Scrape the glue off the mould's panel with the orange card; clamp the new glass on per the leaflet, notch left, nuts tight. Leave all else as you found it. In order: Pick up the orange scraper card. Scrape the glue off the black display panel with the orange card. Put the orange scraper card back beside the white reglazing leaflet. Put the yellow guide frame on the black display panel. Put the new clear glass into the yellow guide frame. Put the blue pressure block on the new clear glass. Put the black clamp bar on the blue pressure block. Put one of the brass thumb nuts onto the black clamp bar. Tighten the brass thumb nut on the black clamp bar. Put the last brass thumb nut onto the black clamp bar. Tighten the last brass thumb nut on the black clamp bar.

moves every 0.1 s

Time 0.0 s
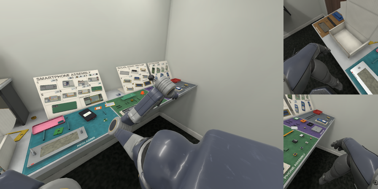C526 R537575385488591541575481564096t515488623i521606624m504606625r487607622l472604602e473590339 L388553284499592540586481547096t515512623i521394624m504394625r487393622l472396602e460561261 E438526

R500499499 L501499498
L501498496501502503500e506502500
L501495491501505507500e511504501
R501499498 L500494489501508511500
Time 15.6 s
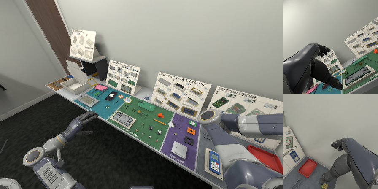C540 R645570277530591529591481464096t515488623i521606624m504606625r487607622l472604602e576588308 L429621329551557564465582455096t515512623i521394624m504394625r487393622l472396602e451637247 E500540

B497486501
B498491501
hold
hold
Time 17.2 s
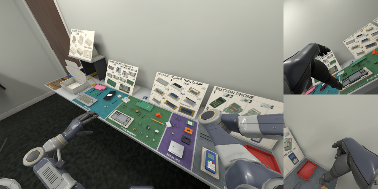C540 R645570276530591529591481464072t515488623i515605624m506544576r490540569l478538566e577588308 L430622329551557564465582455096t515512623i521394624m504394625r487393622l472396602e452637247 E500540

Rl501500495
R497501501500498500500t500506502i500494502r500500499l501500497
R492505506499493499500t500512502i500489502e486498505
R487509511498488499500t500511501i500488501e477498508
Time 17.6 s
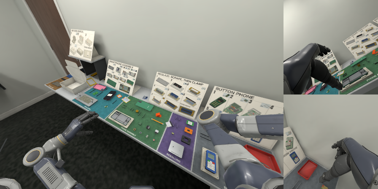C540 R644571278530591530593480468062t515494625i515599626m506543575r490540566l479539560e574587309 L430621329551557564465582455096t515512623i521394624m504394625r487393622l472396602e452637247 E500540

R482512516498484498500t500511500i500489500e478504504
R480514518498482498500t500508499i500490499e483514499
R480515518498482498500t500510500i500489500e487519495
R480515518498481498500t500511500i500488500
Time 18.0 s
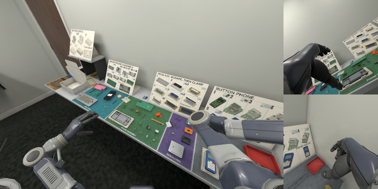C540 R636577286524591534597477494041t515507624i515584625m506543575r490540566l479539559e567592309 L430622329551557564465582455096t515512623i521394624m504394625r487393622l472396602e452637247 E500540

R479516519499481498500t500511500i500488500
R479515519499481498500t500510500i500488500
R479515519499482497500t500509500i500488500
R478515520499482497500t500509500i500492500
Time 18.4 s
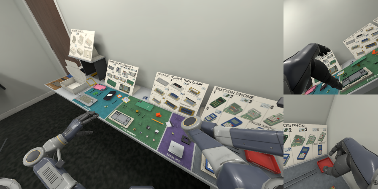C540 R626584295518591537594473522021t515520625i515569626m506543574r490540566l479539559e559599307 L430622329551557564465582455096t515512623i521394624m504394625r487393622l472396602e452637247 E500540

R478516520499481498500t500510500i500494500
R479516519499481498500t500506498i500493498m500500499
R479516520500482497500t500501500i500498500m500501500
R478516520500482497500t500504499i500496499m500501500
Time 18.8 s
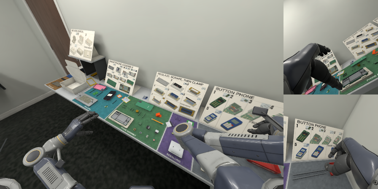C540 R617591305511591540583470547009t515528624i516561625m506544574r490540566l479539559e549607302 L430622329551557564465582455096t515512623i521394624m504394625r487393622l472396602e452637247 E500540

R478516520500481498500t501516496i502486495m500500498r500500498l500500498
R478516520500481497500t500503500i500501500m500499500r499500500l500499500
R478516521500482497500t500505499i500497499m500499499r500500499l500500499e479512485
R479516521500482497500t499494502i498509503m500500501r500500501l500500501e480511485
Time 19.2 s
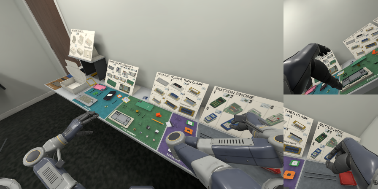C540 R607598314503591541565467568000t515536623i516556624m506543573r490540565l479539559e541613295 L430622329551557564465582455096t515512623i521394624m504394625r487393622l472396602e452637247 E500540

R478516521501481497500i499506502e483511484
R478517521501481498500
R478517521501482498500
R478516521501482497500
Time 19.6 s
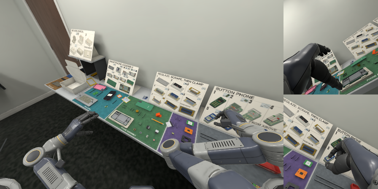C540 R596606324495591542542464584005t515532624i515562626m506544574r490540566l478539559e534618288 L430622329551557564465582455096t515512623i521394624m504394625r487393622l472396602e452637247 E500540

R479516521502482497500
R479517521502482498500t500499500
R478516521502482498500
R478516521502482497500e496504492
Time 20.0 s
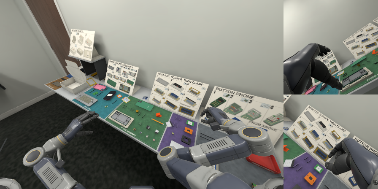C540 R587613334487590541516461591006t515531624i515562626m506544574r490540566l478539560e531622282 L430622329551557564465582455096t515512623i521394624m504394625r487393622l472396602e452637247 E500540

R478516521502481497500e498502495
R479516521502481498500e501502497
R479516521502482498500e502502498
R479516521503482498500e502501500
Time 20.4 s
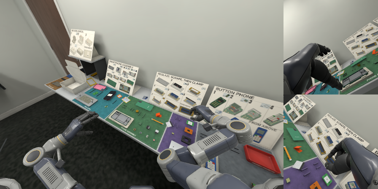C540 R577621344479590539488458590006t515531624i515562626m506544574r490540566l478539560e531623280 L430622329551557564465582455096t515512623i521394624m504394625r487393622l472396602e452637247 E500540

R479516521503482498500
R479516521503482498500
R479516520503482499500
R479515520503482499500
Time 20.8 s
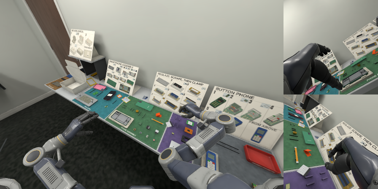C540 R567628353471589535462456581006t515531624i515562626m506544574r490540566l478539560e534623282 L430622329551557564465582455096t515512623i521394624m504394625r487393622l472396602e452637247 E500540

R479515521503481499500
R480515521503482499500
R480515520503482499500
R480515519504482499500
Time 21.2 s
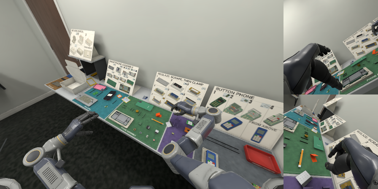C540 R557635363463588529441453566006t515531624i515562626m506544574r490540566l478539560e538620287 L430622329551557564465582455096t515512623i521394624m504394625r487393622l472396602e452637247 E500540

R480514519504482499500
R481514519503482500500e512485520
R482514519503482500500
R483512518503484500500
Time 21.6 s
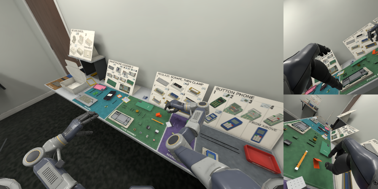C540 R548642372456587522425451544006t515531624i515562626m506544574r490540566l478539560e544614295 L430622329551557564465582455096t515512623i521394624m504394625r487393622l472396602e452637247 E500540

R487510513502488500500
R491506507502492500500
R496502502
hold
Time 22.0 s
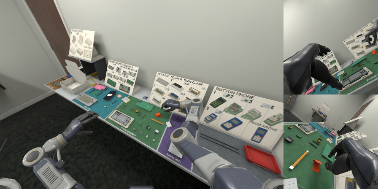C540 R544645375454587518420450532006t515531624i515562626m506544574r490540566l478539560e548610299 L430622329551557564465582455096t515512623i521394624m504394625r487393622l472396602e452637247 E500540

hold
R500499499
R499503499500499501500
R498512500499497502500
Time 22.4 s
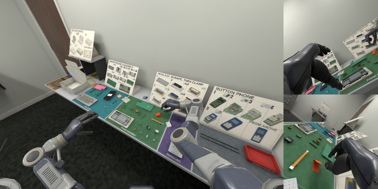C540 R544646376453586518420450532006t515531624i515562626m506544574r490540566l478539560e549610299 L430622329551557564465582455096t515512623i521394624m504394625r487393622l472396602e452637247 E500540

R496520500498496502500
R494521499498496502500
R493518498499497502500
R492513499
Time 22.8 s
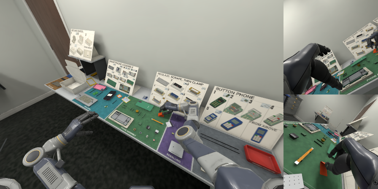C540 R541654375449585513420448529006t515531624i515562626m506544574r490540566l478539560e554608300 L430622329551557564465582455096t515512623i521394624m504394625r487393622l472396602e452637247 E500540

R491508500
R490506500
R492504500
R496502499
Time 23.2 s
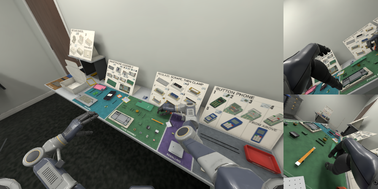C540 R538658376449585513420448529006t515531624i515562626m506544574r490540566l478539560e554609300 L430622329551557564465582455096t515512623i521394624m504394625r487393622l472396602e452637247 E500540

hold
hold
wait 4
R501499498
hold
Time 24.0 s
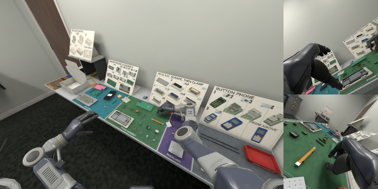C540 R538658376449585513420448529006t515531624i515562626m506544574r490540566l478539560e553609300 L430622329551557564465582455096t515512623i521394624m504394625r487393622l472396602e452637247 E500540

R500499499
hold
R503495500501500500500
R512485501503502500500
R522478503505505500500
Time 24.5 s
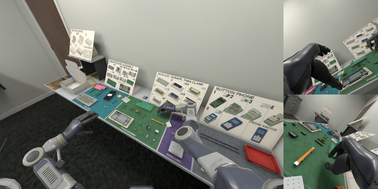C540 R540655377449585515420447529006t515531624i515562626m506544574r490540566l478539560e553609300 L430622329551557564465582455096t515512623i521394624m504394625r487393622l472396602e452637247 E500540

R533477506507508500500
R541480508509509499500
R545486509509510498500
R542492509509509498500
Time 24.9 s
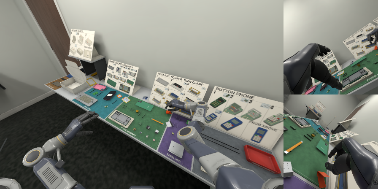C540 R557647381454583532423445533006t515531624i515562626m506544574r490540566l478539560e557609300 L430622329551557564465582455096t515512623i521394624m504394625r487393622l472396602e452637247 E500540

R533493507507508498500
R521494504505505499500
R509497501
R502499499501501500500
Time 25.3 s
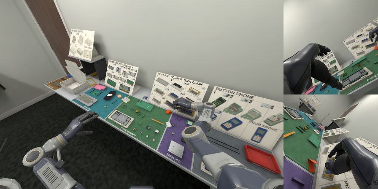C540 R567645384458581542425443534006t515531624i515562626m506544574r490540566l478539560e561608300 L430621329551557564465582455096t515512623i521394624m504394625r487393622l472396602e452637247 E500540

R500499499
hold
R499503499
R496513498501500500500
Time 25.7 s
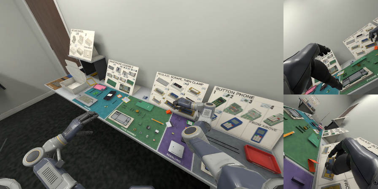C540 R567646384458581542425443534006t515531624i515562626m506544574r490540566l478539560e561608300 L430622329551557564465582455096t515512623i521394624m504394625r487393622l472396602e452637247 E500540

R494520497502500500500
R493522498502500500500
R492520499
R490514499
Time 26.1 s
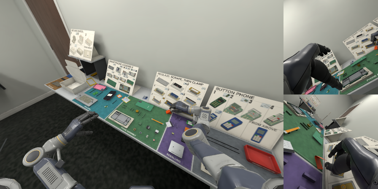C540 R564655384458580544425442533006t515531624i515562626m506544574r490540566l478539560e562610298 L430621329551557564465582455096t515512623i521394624m504394625r487393622l472396602e452637247 E500540

R490510498
R490507499
R492505499
hold
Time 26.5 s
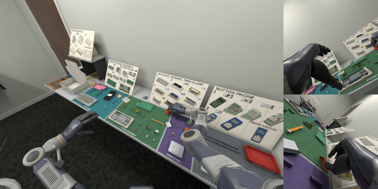C540 R560659384458580544425443533006t515531624i515562626m506544574r490540566l478539560e560611297 L430622329551557564465582455096t515512623i521394624m504394625r487393622l472396602e452637247 E500540

hold
hold
Rt500504500i500495500
hold
Rt500504500i501494500
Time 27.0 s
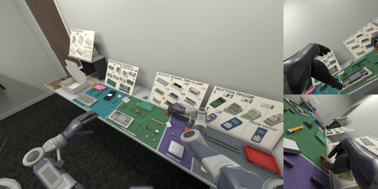C540 R560659383458580544425443533002t515534624i516558626m506544574r490540566l478539560e560612297 L430622329551557564465582455096t515512623i521394624m504394625r487393622l472396602e452637247 E500540

Rt500504500i501494500
Ri501494500
Rt500504500
Rt500504500i500498499
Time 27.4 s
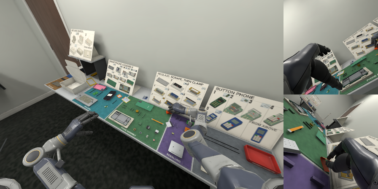C540 R560659384458580544425443533000t515537624i517553626m506544574r490540566l478539560e560612297 L430622329551557564465582455096t515512623i521394624m504394625r487393622l472396602e452637247 E500540

Rt501506498i501492497
Rt502513495i503485494m500500497r500500497l501500498
Rt503521491i504479491
Ri503482492m500500497r500500497l501500497
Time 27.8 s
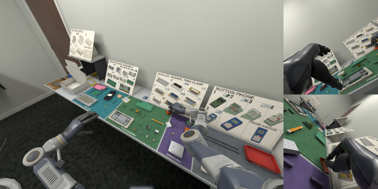C540 R560658384458579544425442533000t516538624i519549625m506544572r490540564l479539558e560611298 L430622329551557564465582455096t515512623i521394624m504394625r487393622l472396602e452637247 E500540

R500499498m500500497r500500497
R500496499m500500497l501500497
R500491499m500500497r500500497e495497503
R500484499
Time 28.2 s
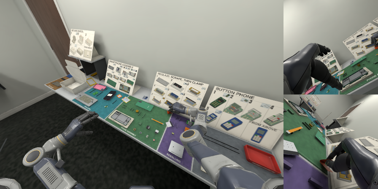C540 R560657384458580544425442533000t515539624i517549625m506544568r490540560l479539555e559611298 L430622329551557564465582455096t515512623i521394624m504394625r487393622l472396602e452637247 E500540

R499479499m500500497r500501497l500500498
R499475499
R500476499m500500497l500501498
R500486499
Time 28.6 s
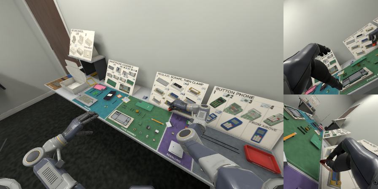C540 R560647384459580544425443533000t515540624i517549625m506544565r490541558l479539552e555611299 L430622329551557564465582455096t515512623i521394624m504394625r487393622l472396602e452637247 E500540

Rm500501498r499501499l500501499
hold
hold
R500478498r500501499l500501499
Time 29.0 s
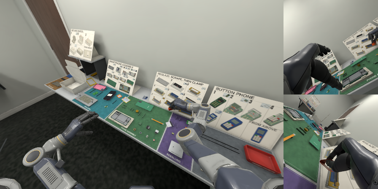C540 R560646384458580544425443533000t515540624i517549625m506545563r490541557l479540552e555611299 L430622329551557564465582455096t515512623i521394624m504394625r487393622l472396602e452637247 E500540

R500456498
R499447499
R499451499e493486511
R499470499
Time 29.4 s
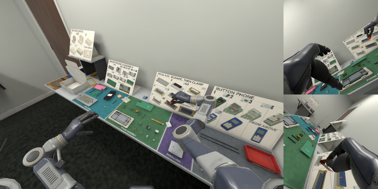C540 R560626383459580544425443533000t514540624i517549625m506545563r490542556l478541551e551607302 L430622329551557564465582455096t515512623i521394624m504394625r487393622l472396602e452637247 E500540

R500490500
hold
hold
hold
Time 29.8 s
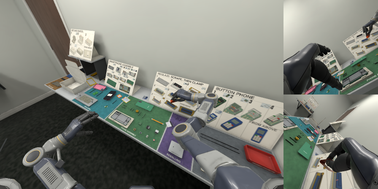C540 R560624384458580544425443533000t514540624i517549625m506545563r490542556l478541551e550606302 L430622329551557564465582455096t515512623i521394624m504394625r487393622l472396602e452637247 E500540

B501503499
B502508497
B503514496
R497499499t504520492r500501500 B505520494
